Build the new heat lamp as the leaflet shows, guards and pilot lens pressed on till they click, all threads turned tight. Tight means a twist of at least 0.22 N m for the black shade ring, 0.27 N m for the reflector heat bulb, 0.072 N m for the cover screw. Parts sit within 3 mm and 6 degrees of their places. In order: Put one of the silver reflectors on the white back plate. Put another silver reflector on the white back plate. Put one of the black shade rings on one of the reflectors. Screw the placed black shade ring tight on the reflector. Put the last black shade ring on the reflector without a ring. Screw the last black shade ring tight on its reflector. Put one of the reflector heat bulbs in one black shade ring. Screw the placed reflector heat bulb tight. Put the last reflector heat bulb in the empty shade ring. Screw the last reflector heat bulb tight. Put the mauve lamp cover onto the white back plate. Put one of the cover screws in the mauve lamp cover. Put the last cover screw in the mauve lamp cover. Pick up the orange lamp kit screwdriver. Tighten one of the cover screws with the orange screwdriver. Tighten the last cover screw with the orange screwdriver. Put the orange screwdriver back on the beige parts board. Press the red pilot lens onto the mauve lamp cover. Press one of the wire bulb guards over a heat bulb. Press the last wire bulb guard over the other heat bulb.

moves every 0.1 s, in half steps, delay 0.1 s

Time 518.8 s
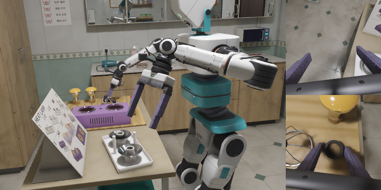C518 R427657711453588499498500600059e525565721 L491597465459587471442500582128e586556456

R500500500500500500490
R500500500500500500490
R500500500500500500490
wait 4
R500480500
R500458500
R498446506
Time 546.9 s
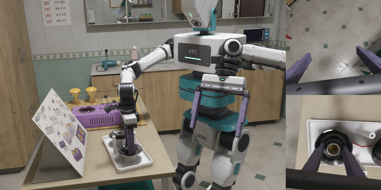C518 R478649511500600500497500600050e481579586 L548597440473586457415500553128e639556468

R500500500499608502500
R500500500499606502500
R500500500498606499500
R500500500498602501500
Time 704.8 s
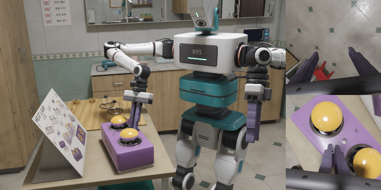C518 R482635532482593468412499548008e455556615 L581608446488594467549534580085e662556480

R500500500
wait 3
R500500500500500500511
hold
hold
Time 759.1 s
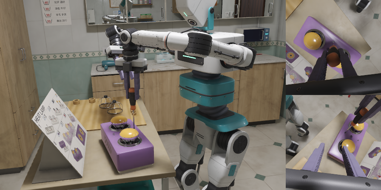C518 R476587580528582450425486436050e480546684 L483598534500600502597501478031e544535489

L500498500500392500500
L500498500500392500500
L500500500500394500500
L500500500500392500500
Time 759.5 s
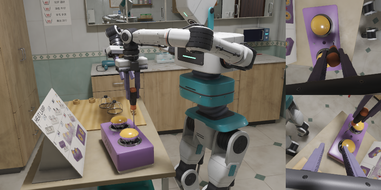C518 R476587580528582450425486436050e480546684 L483598534498600501582501557031e545531490

L500500500500392500500e504476509
L500500500500392500500
L501500498500392500500
L501500498500392500500
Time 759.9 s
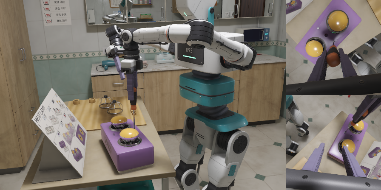C518 R476587580528582450425486436050e480546684 L483598534498600500514501599031e546527492

L500500500500392500500e505476514
L500500500500392500500
L500500500500392500500
L502500501500392500500
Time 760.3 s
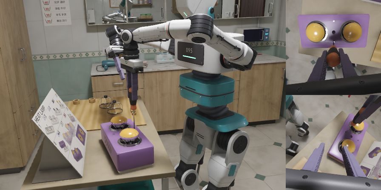C518 R476587580528582450425486436050e480546684 L483598534499600498436500577031e547522495

L502498501500392500500
L502498501500394500500e503476519
L500500500500398500500
L501500498500418500500
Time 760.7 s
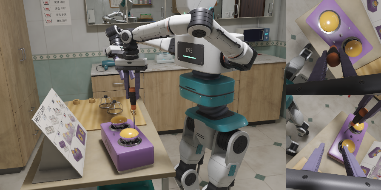C518 R476587580528582450425486436050e480546684 L483598534500600498400500506031e547517499

L500500500500444500500
L500506500500472500500
L500512500500500500500
L501512498501546498500
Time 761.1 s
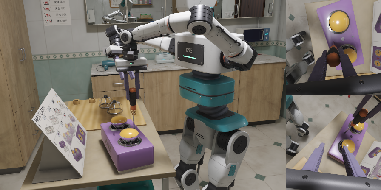C518 R476587580528582450425486436050e480546684 L483599534500600498402500482031e547516500

L501512498501588498500
L501512498501606498500
L501512498501610498500e498522483
L502512499501610498500
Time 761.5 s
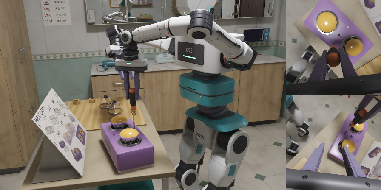C518 R477587580528582450425486436050e480546684 L483599534499600498410500543031e547520497

L502512501498610499500
L502512501498610499500
L501512498499610498500
L501512496501610498500
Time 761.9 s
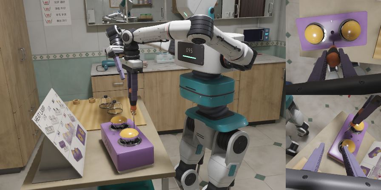C518 R477587580528582450425486436050e480546684 L483599534498600499471501596031e547524494

L501512496501610498500
L501512498499610498500e496522491
L501512498498610499500e496518493
L501512498498610499500
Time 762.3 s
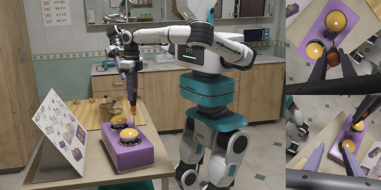C518 R477587580528582450425486436050e480546684 L483599534498600501551501586031e546529491

L501512498498610499500
L501512498498610499500
L501512498498612499500
L501512498498612499500
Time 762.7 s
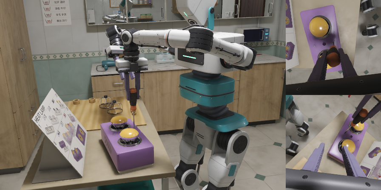C518 R477587580528582450425486436050e480546684 L483599535498600502598501520031e545533489

L499512496498610499500
L499512498498610499500e496514499
L499512498498610499500
L501512498498610499500
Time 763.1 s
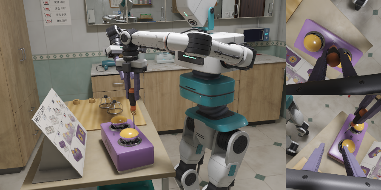C518 R477587580528582450425486436050e480546684 L483599534500600502581501442031e544536489

L501512498500608500500
L501512498500586500500
L501512498500560500500
L500512500500534500500
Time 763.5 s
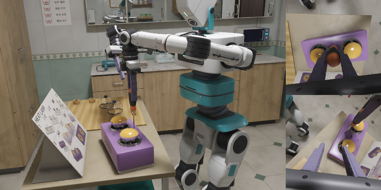C518 R477587580528582450425486436050e480546684 L483599534501600501523501403031e543539489

hold
hold
L498512499500498500500
L498512499500492500500
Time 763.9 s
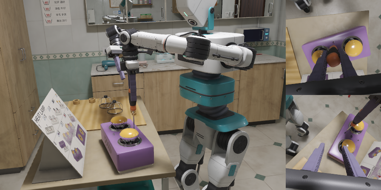C518 R477587580528582450425486436050e480546684 L483599534501600501519501402031e543539489

L499512498500492500500
hold
L501512498
hold
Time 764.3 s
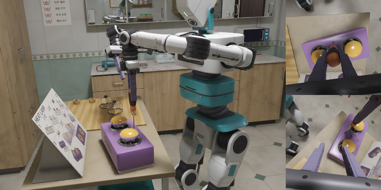C518 R477587580528582450425486436050e480546684 L483599534501600501524500403031e543539489

L499510498
L499496498500498500500
L497480497500494500500
L483470493500486500500
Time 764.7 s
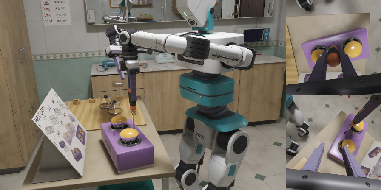C518 R476587580528582450425486436050e480546684 L483598534501600501525500403031e543539489

L468474489500480500500
L452486485500474500500
L441496480499470502500
L438500477499470502500
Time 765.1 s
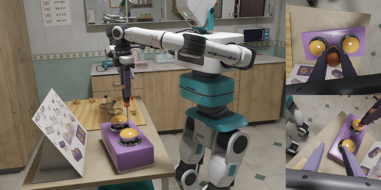C518 R476587580528582450425486436050e480546684 L473593531502600501544501410031e538537496

L440500478499470502500
L447500482499474502500
L457500484499472502500
L475500491499442502500
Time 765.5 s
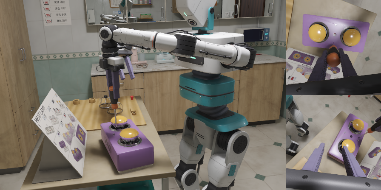C518 R476587580528582450425486436050e480546684 L463593527501600502560501420031e534538504

L492500498499410502500
L498498499500396500500
L498498499500392500500
L500500500500392500500e505488497
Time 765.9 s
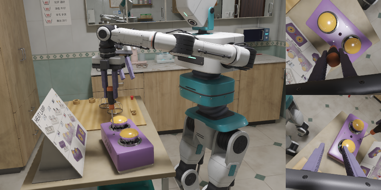C518 R476587580528582450425486436050e480546684 L460593526499600502599501486031e533538507

L500500500500392500500
L500498500502392501500
L500500500502392501500
L501500498500392500500
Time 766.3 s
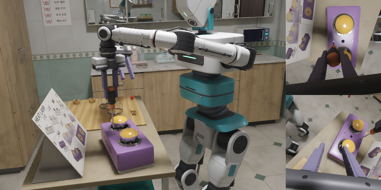C518 R476587580528582450425486436050e480546684 L461593526498600501577501564031e534536506

L500500500500392500500
L499500502500392500500
L500498500500392500500
L501498498500392500500
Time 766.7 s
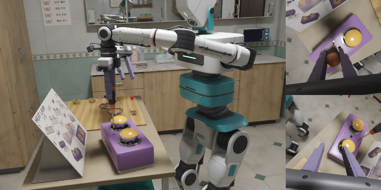C518 R476587580528582450425486436050e480546684 L461593526498600499504501600031e534534507

L500500500500392500500
L500500500500392500500
L500500500500392500500
L500500500500392500500e501488511
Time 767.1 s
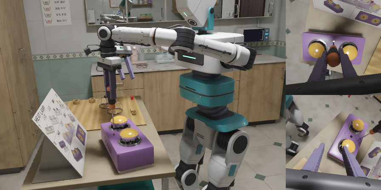C518 R476587580528582450425486436050e480546684 L461593526499600499437501578031e534534508

L500500500500394500500
L502498501500392500500
L502500501500396500500
L500498500500416500500
